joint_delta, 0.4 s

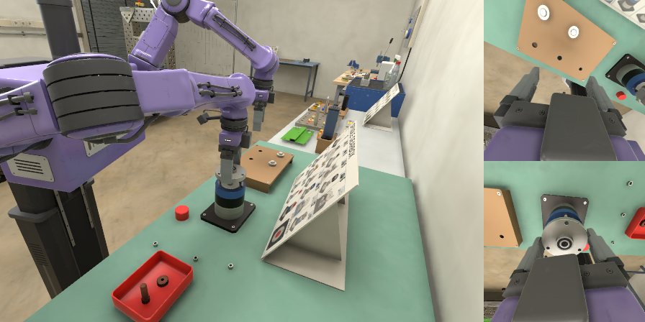R joints 111 13 75 93 81 96 -131, 452 27 148, 0 0 -100, -5 -100 0, 86. L joints 160 20 3 103 -4 -70 28, 491 310 197, 0 0 -100, 0 -100 0, 94. Torso joints 741. Base. Camera 562 -557 488, -12 88 -46, 98 17 7

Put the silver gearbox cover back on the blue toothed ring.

R495499498501497495504490 L501500500501500500500500 B500500500
